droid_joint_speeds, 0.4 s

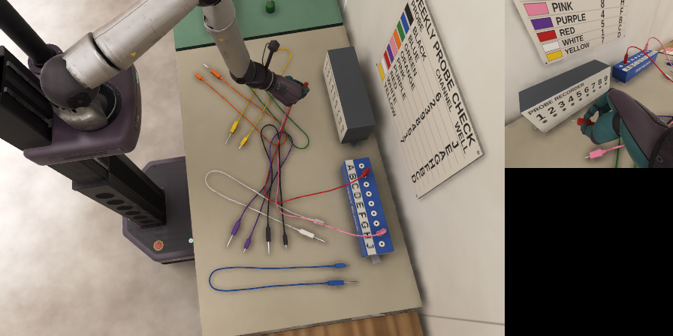R joints -21 74 -2 97 36 -45 52, 619 133 98, 54 41 -74, 60 -80 -1, 1, tips 15 35 124, 17 57 126, 6 45 63, -10 42 56, -22 42 51. Torso joints 935. Base. Camera 422 -490 1168, 0 33 -94, 99 -14 -5

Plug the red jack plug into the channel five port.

[0.00, 0.22, 0.12, -0.65, 1.53, -0.11, -0.77, 1.00, 0.000, 0.000, 0.000, 0.000, 0.000, 0.000, 0.000, 0.000, 0.000, 0.000, 0.000, 0.000, 0.000, 0.000, 0.000, 0.000, 0.000, 0.000, 0.000]
